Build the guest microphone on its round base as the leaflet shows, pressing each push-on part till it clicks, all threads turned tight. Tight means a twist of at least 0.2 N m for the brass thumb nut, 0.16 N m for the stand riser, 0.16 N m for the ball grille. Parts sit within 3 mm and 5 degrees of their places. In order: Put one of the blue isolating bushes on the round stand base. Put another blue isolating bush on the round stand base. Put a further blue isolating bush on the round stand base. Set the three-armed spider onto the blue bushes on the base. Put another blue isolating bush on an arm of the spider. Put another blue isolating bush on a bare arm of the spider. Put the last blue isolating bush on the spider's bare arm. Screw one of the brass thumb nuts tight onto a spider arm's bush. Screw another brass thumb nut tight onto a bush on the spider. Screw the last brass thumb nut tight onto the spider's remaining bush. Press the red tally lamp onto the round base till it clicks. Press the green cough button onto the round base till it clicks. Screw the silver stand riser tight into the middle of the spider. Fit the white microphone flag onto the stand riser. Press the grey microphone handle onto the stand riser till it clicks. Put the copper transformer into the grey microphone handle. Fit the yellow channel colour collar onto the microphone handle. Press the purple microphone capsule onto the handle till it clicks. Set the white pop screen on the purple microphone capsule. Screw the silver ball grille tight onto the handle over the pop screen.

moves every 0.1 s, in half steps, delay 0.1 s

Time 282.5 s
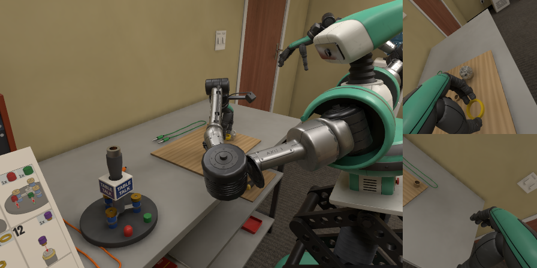C523 R608550566499600500418499557096t515488623i521606624m504606625r487607622l472604602e705532532 L528600478500600500475500403032t516481625i523433625m507434625r490458556l478458551e522578376

L433466416498464500500t500493499i500503500m500503499r500499500
L433464418498464500500r500500501l501500501
L433466416498464500500
L433466416500464500500l501501502
L433466416500464500500r500500501
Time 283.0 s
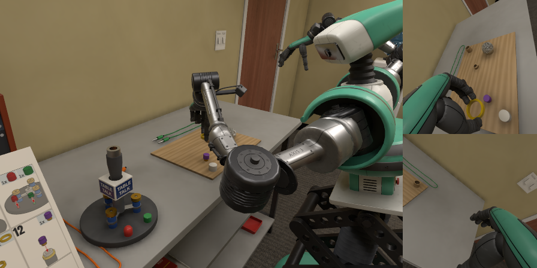C523 R608550566499600500418499557096t515488623i521606624m504606625r487607622l472604602e705533532 L510591456500600499507499400033t516481625i524432626m507434625r490458557l478458552e531568355

L435464418498464500500
L435462418498464500500
L435462418500464500500
L433462416500466500500
L433464416498466500500
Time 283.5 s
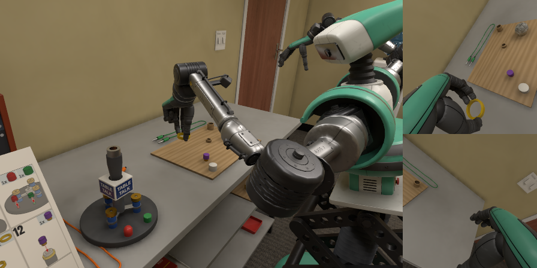C523 R608550566499600500418500557096t515488623i521606624m504606625r487607622l472604602e705533532 L492581434500600500539500408033t516481625i524432626m507434625r490458558l479459553e541558343

L433464418498468502500
L435462418498470502500t499492499m499504499
L435462418498472500500t499493499
L435462416500472500500
L435462418500474500500t501492499i500504499
